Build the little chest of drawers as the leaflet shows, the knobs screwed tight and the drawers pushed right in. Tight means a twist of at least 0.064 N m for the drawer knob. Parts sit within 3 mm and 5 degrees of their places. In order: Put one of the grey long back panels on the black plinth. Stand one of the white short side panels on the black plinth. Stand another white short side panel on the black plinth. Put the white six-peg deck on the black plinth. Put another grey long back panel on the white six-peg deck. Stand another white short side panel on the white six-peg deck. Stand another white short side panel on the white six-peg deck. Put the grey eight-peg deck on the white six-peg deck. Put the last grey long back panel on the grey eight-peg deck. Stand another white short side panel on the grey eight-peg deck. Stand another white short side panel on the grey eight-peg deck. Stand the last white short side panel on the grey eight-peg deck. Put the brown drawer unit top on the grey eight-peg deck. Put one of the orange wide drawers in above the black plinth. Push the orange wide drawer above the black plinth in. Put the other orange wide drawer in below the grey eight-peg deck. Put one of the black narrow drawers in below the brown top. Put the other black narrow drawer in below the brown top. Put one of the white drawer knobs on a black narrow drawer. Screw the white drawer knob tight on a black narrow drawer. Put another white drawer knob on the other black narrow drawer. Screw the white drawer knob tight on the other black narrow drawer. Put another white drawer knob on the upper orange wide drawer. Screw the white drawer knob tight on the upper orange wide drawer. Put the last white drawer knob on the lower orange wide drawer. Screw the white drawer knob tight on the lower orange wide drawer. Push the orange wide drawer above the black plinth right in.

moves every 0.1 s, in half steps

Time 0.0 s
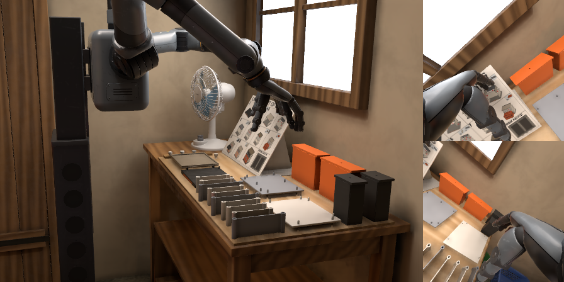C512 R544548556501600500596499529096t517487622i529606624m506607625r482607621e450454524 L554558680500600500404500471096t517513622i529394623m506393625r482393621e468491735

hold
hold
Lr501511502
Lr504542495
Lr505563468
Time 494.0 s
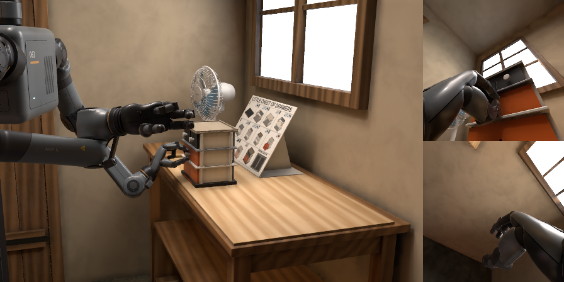C512 R481534477552488416583485554050t517514624i527580625m506580625r487540567e374529442 L475594656594500533509596474011t517470623i525442625m506443624r487460564e375562665

L500500500534500512500r500500497
L500500500561500520500t500495499r500500497
L500502500586500529500r500500497
L502502500601502534500
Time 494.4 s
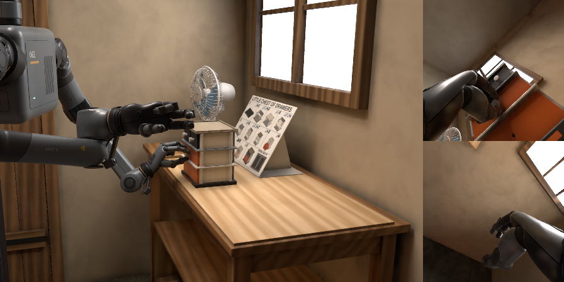C512 R481534477552488416583485554050t517514624i527580625m506580625r487540567e374529442 L475594656594500533491596525011t517470623i525442625m506443624r487460560e376555672

L500502502607502536500t500493498i500505498m500504499r500499497
L500504502609500536500t500492498i500506498
L500504502609500536500t500491498m500504498
L500502502608502538500t500492498r500499499
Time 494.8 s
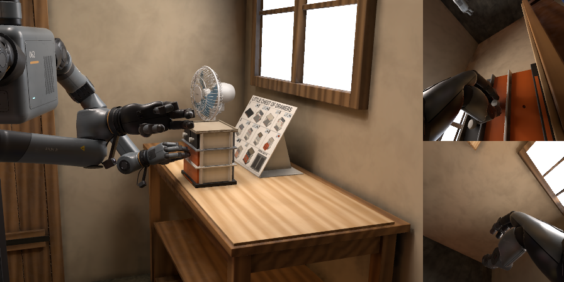C512 R481534477552488416583485554050t517514624i527580625m506580625r487540567e374529442 L475594656594499533473553580010t517470623i524442625m506444624r487459558e375538686

L499502504608502538500
L497502503603502537500r500499499
L498500502593500533500
L500500502584500529500
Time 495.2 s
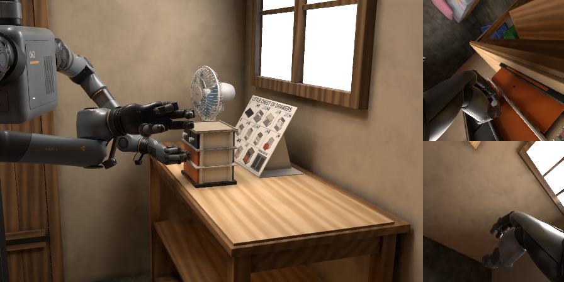C512 R481534477552488416583485554050t517514624i527580625m506580625r487540567e374529442 L476594656595499532469468589010t517469623i524442625m506444624r487458557e373520692

L500500502573502524500
L500498500561502522500e491492502
L500498500557500519500
L500498500555500518500e510496500
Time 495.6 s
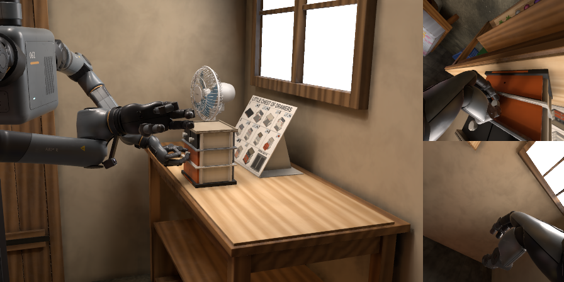C512 R481534477552488416583485554050t517514624i527580625m506580625r487540567e374529442 L476594657595499532478427564010t517469623i524442625m506444624r487458557e371518693

L500498500555500518500
L500496500563500520500
L500498502571498522500
L500500502582498526500
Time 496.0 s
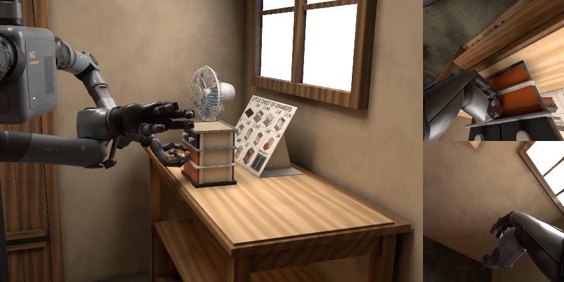C512 R481534477552488416583485554050t517514624i527580625m506580625r487540567e374529442 L476594657595499531492403522010t517469623i524442625m506444624r487458557e378517693

L500500502594498531500
L500498500603498535500
L500496500607498536500
L500496498609500534500
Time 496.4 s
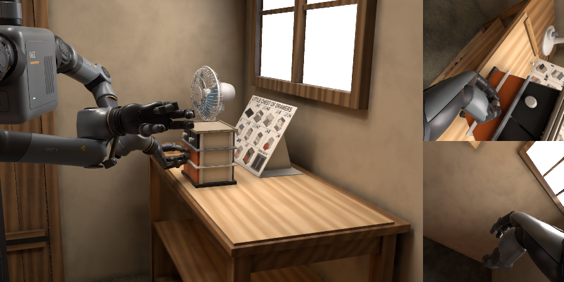C512 R481534477552488416583485554050t517514624i527580625m506580625r487540567e374529442 L475594657595501531518416449010t517469623i524442625m506444624r487458557e390528687

L500496498611500535500
L500496498596498529500
L500496498573498520500
L500496498545498512500
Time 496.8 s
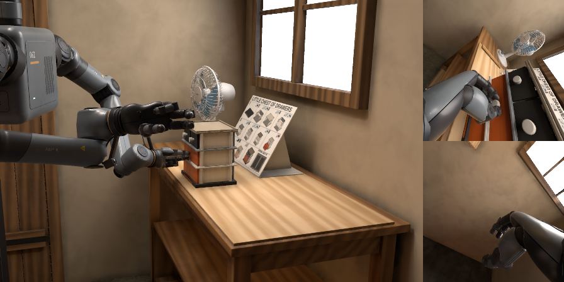C512 R481534477552488416583485554050t517514624i527580625m506580625r487540567e374529442 L475594657595501532530467411010t517470623i524442625m506444624r487458557e401538678

L500496498520498504500
Lt500493498i500505498r500499500
Lt500495499i500504499m500503499
hold
hold
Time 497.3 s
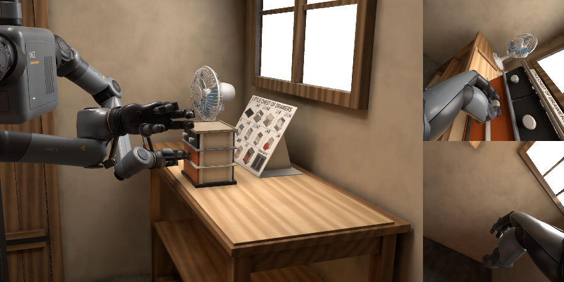C512 R481534477552488416583485554050t517514624i527580625m506580625r487540567e374529442 L475593657595501532531471409011t516470623i524442625m506444624r486457557e402540676

Lt500496499i500503499m500502499
Lt500499500i500501500m500501500
L500500500t500501500i500499500m500499500
Lt500501500i500498500m500498500
Lt500502500i500498500m500498500
Lt500503500i500497500m500497500
Lt500505500i501493500m500492500r500501502
